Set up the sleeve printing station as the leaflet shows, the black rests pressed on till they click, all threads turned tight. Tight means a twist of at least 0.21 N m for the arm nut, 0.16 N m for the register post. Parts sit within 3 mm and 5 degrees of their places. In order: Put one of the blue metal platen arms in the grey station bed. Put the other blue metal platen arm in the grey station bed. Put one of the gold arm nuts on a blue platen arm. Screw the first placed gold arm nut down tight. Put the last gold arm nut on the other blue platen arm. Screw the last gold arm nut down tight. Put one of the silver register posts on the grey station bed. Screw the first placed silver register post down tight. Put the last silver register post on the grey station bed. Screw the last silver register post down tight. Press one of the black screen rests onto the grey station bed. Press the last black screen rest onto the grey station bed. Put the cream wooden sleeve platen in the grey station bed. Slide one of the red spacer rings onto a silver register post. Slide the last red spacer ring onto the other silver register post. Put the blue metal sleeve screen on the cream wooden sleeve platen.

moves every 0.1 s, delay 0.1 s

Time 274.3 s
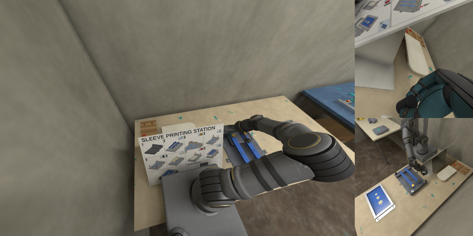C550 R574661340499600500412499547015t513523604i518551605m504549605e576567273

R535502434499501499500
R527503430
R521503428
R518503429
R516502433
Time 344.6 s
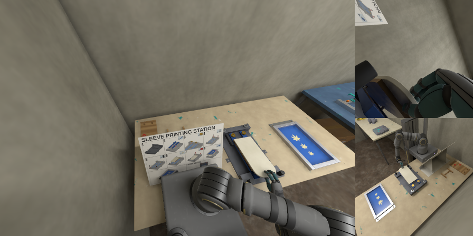C550 R613666292512541590498409542005t513531604i518548604m504549605e587596242

R502504500e499509493
R503503501500498501500e499508494
R503503501500498500500e499508494
R503503501500498500500e499509494
R502503501501498500500e499509494
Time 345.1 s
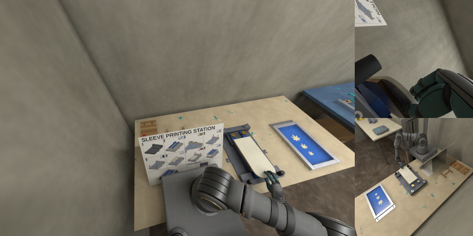C550 R614668291509539591498408540005t513531604i518549604m504550605e586600238

R502503500e499510494
R501503500e498508493
R500503500500500500500e497508492
R500502501501500501500e497506493
R500502501
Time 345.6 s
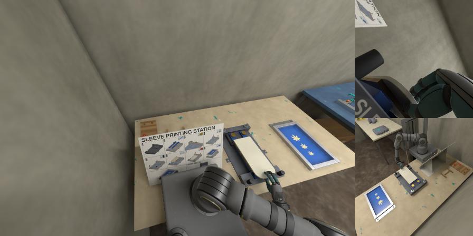C550 R615670291507538592498408538005t513531604i518549604m504550605e585604235

hold
Rt503519491m500496498
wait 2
Rt501510496i499495498m500498499
R499499501498500500500t499500500i500499500m500500501
R499499501497500500500t500499500i500501500m500501500
R500499501496500500500t500499500i500502500m500502500
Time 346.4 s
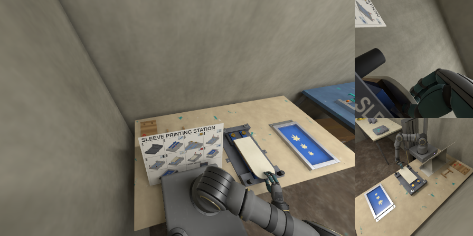C550 R615670291507537593498407537006t513530604i518549604m504549605e585605235

Rt500499500i500503500m500503500
R500499500497500500500i500504500m500504500
R499499499t500493500i500508501m500508500
R499499496t500492500i500506501
R499500493t500492500
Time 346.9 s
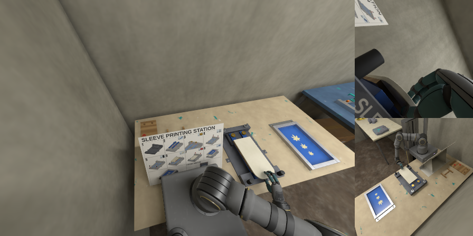C550 R615670291507541591499409541020t513523605i518555605m504556605e585603235

R499500489t499496500i500502500
R498499485t499500500e499500498
R498497482t500502500e499498499
R498493481e499493501
R498488480e498491500
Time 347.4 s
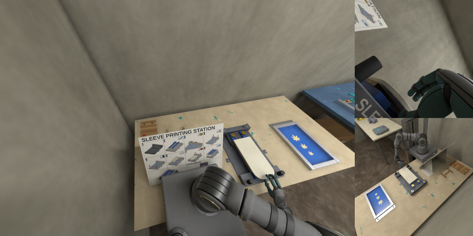C550 R614670286507541591499409542027t512519604i518558605m504559605e584602234

R498482482e498486502
R499477485e496481502
R499474490e495479502
R499476493e496480504
R499484497e498487505
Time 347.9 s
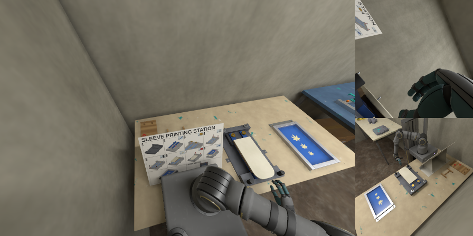C550 R614662278507542591499409542026t513520604i518558605m504559605e583595235

R500492500
hold
hold
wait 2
Rt500497501i500505502m500496498
Rt500488502i498515502m500486489
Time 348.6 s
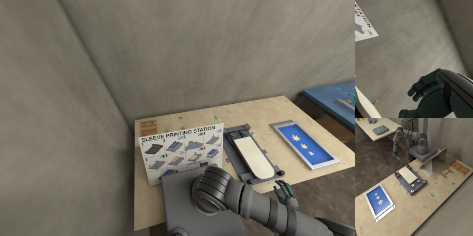C550 R614657277507541591498409542026t513520605i518559606m504558605e582592236

Rt500477500i496524500m501478473
Rt500474498i495525497m501483467
Rt500480497m501492473
Rt500488498m501498482
hold
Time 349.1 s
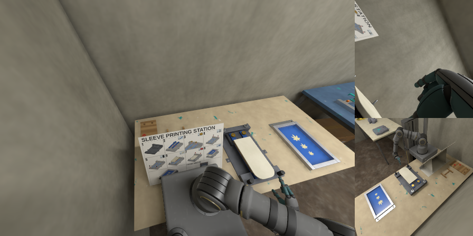C550 R614658277507541591498409542057t513493604i513588604m505537569e582592236

hold
R500491505493498499500t500507501i500498501m500500498e494482503
R500480511485496499500t500510499i500493501e488463511
R501468518474494498500t500513494i500489497e479442523
R501460524468492497500t500513488i500488492e471433536
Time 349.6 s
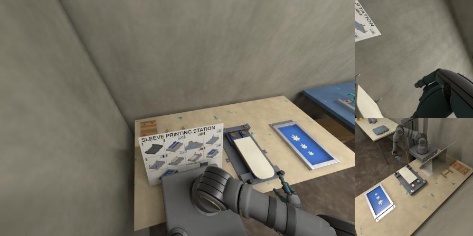C550 R614654279505551586496414552050t513497604i513584606m505537563e581586237

R500456531463489496500t500511488i500491489
R498457538463488495500t500511491i500492488
R492465553467486494500t500507496i500490493
R486476566472484494500t500502498i501491496
R481487575479482494500t500503500i500498499
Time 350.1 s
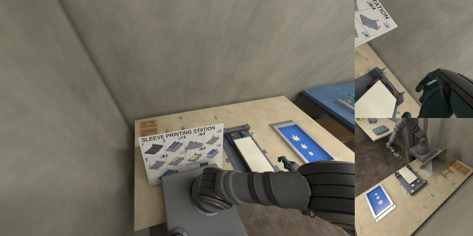C550 R612638295498588547479454586025t513513591i513566592m505537563e565559257

R478495578484482495500t500501500i500499500
R477500578488482495500t500504499i500497499m500500499
R476501578489482495500t501500500i500498500m500500499
R476502578489482495500t500501500i500497499
R475501578489483496500t501505499i501493498m500500498
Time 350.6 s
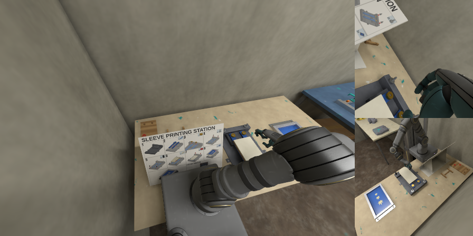C550 R603637328495597523451478584021t513516590i514562591m505537562e559554271

R471502577489482496500t500501500i500501500m500500501
R466502574490481495500
R457503568492480495500
R449503561493479496500
R440503552495479497500t500499500
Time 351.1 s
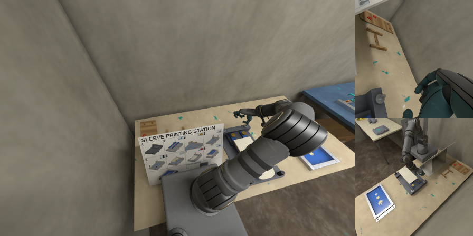C550 R587638361498600505427495568020t513517590i514563591m505537562e563560287

R433504542496479498500
R428504531498479498500
R425504523499479499500
R423504517500480500500
R422505513500480500500
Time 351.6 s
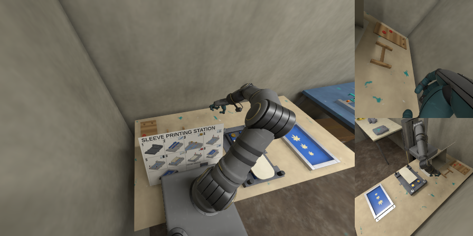C550 R553640378500600500407500537021t513516590i514563591m505537563e557564302

R421507509500481500500e485503515
R422509503500483500500
R422510496500485501500
R423512490500486501500
R424514485500487501500
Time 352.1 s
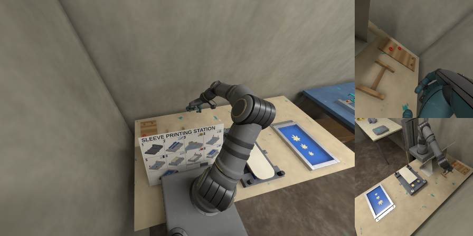C550 R521644379500600500401500514021t513516590i514563591m505537563e551565307

R425515480500488500500
R426516477500489500500
R427517475501490500500
R428517475501491501500
R429518474500491501500
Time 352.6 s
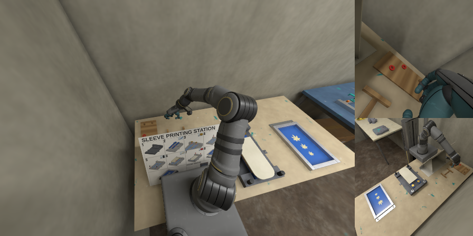C550 R483652368500600500400500494021t513516590i514563591m505537563e539566312

R434521474500491501500
R442524474500492500500
R454527475500493500500
R465528476500495500500
R475527479500496501500
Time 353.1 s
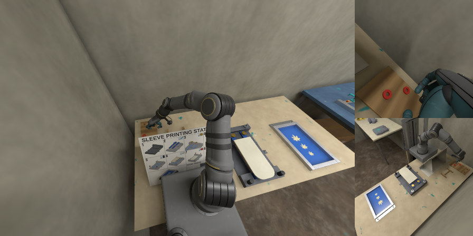C550 R460662358501600500401501483021t513516590i514563591m505537563e530570318

R483522483500497501500
R490513490
hold
hold
R501500500
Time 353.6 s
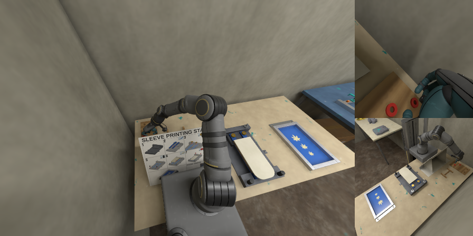C550 R454669352500600500402500480021t513516590i514563591m505537563e526574321

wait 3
R501499500
hold
hold
R501502500
R501505500
R501510500
R501515500
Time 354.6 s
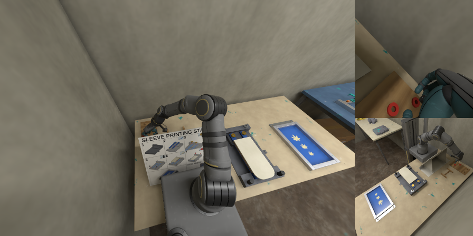C550 R454670352500600500402500480021t513516590i514563591m505537563e527575321

R501520500
R501524500
R501524500
R501523501
R501517501
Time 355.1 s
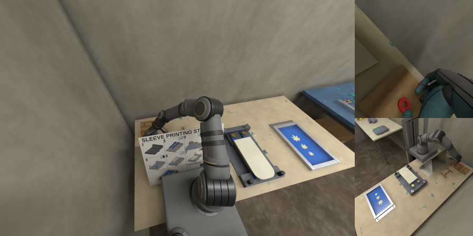C550 R454681352500600500402500480021t513516590i514563591m505537563e526582326

R500511500
hold
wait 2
Rt500503500i500497500
Rt501505500i501495500
R501500500
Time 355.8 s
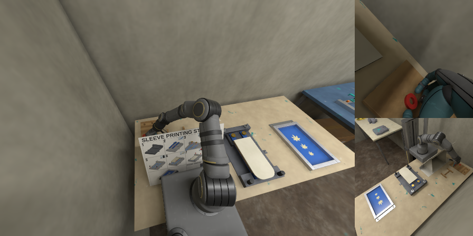C550 R454684352500600500402500480019t513517590i514562591m505537563e526584327

Ri501495500
Ri500495500
Rt500501500
Rt500502500i500495500
Ri501495500
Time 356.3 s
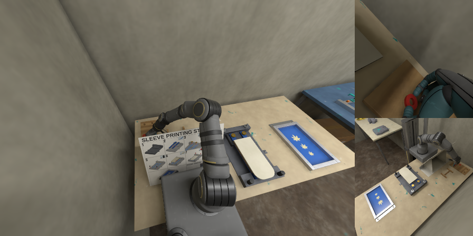C550 R454684352500600500402500480012t514521590i514555591m505537563e526584327

Rt500500499i500499499m500500499
Rt500503499i500497498m500500497
Ri500498498
Rt500504499i500496499m500500497
Rm500500497
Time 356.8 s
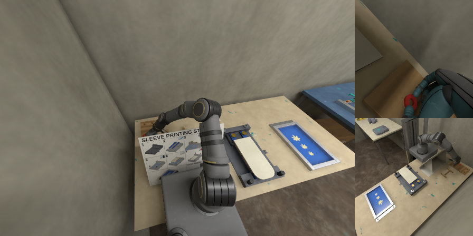C550 R454684352500600500402500480010t514522590i515554591m505537560e526584327

Rt500502499i501496499
Rm500500497
Rt500503499i501495498
Rm500500498
Rm500501498
R500498500
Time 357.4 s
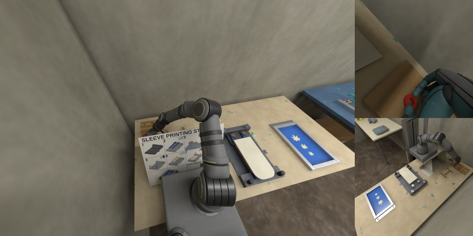C550 R454684352500600500402500480010t515523590i515554592m505537556e526584327

R500487500
R502472501t500502499i501496498
R510456506500501500500t500501499i500498499m500499501
R521448512500503499500
R535451522500506499500m500499502
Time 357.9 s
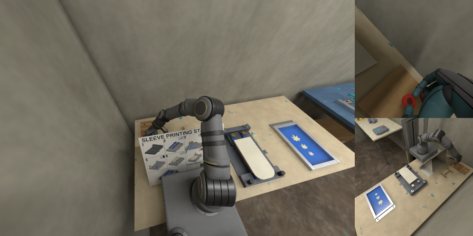C550 R456673353500600500402500480009t515523591i515553591m505537555e529575322

R548458529500508500500
R556464533500509500500
R560468533500511500500t500503499i501496499
R563472530500512500500m500500499e520487483
R566476528499514500500i501495499m500501499
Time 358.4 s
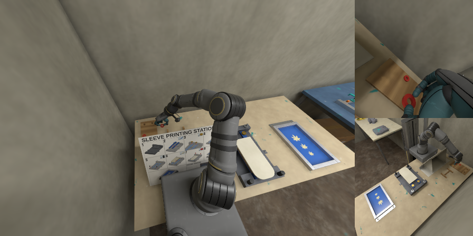C550 R476656365500600501400500492009t515523590i515553591m505537556e538567315

R569480525500516500500
R570484522500518500500
R572487519500519500500t500502499i500497498
R572490517500519500500
R573492515500520500500m500499501
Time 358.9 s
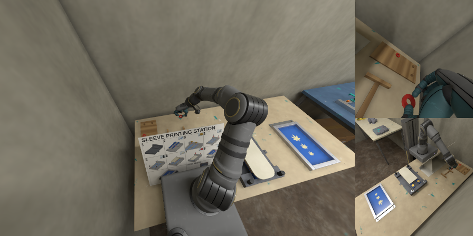C550 R510647377500600500402500521009t515523591i515553592m505537555e548563306

R574495512500520499500
R575498508499520499500
R575500505500519500500
R575503502500519500500
R575505500500519500500
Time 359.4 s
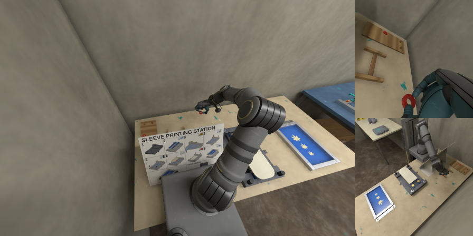C550 R540645381500600500412500547009t515523591i515553592m505536556e555563302

R574507497500519500500
R574508496500519500500
R574508495500519499500
R574509495500519499500
R574509495500519499500
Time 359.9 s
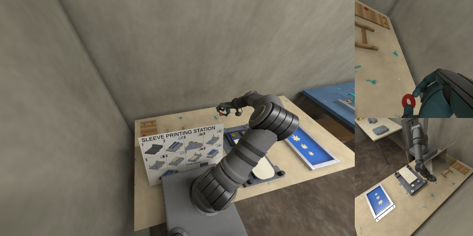C550 R577649380500600500432500573009t515523591i515553592m505536556e566569300

R573509496500519500500
R568510495500517500500
R561513493500516499500i501496499
R551517491500513499500t500503498
R540520490500510499500t500504498m500501499
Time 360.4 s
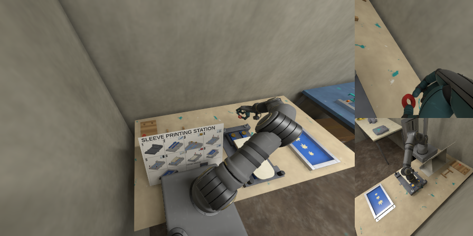C550 R606653377500600500452500588009t515523591i515553592m505536556e574577300

R530521490500507500500i501495498
R521518492500505500500t500503499i501496498
R512512495t500502499i500497498
R505505498500502499500m500500501
hold
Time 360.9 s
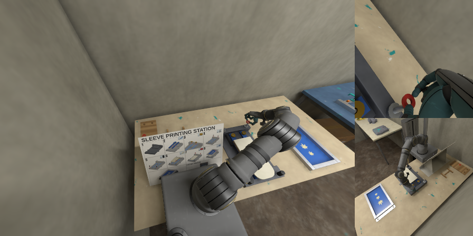C550 R619661373499600500462500593009t515523591i515553592m505537555e579585300

hold
hold
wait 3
R498500500
hold
hold
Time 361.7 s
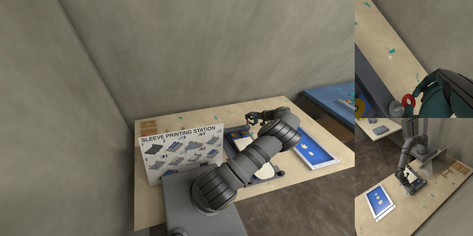C550 R620662373500600500463500593009t515523591i515553592m505537556e579585300

R500499501
hold
R500501501
R500505500
R501512500
R501520501
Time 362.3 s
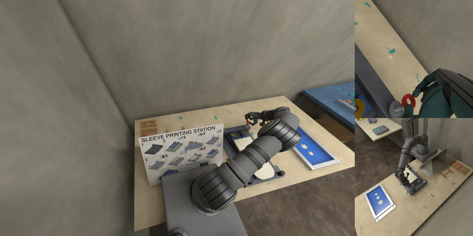C550 R620663373500600500463500593009t515523591i515553592m505537556e580586300

R501525501
R500520501
R499512501
hold
hold
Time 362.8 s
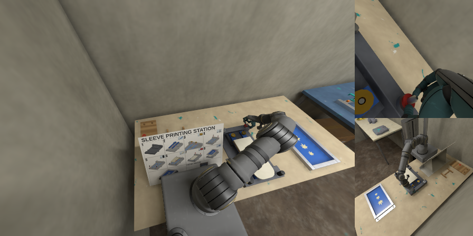C550 R620671373500600500463500593009t515523591i515553592m505537556e581590301

hold
Rt499501499i500498499
Rt500501500i500499500
Rt500499500i500501500
Ri500502500
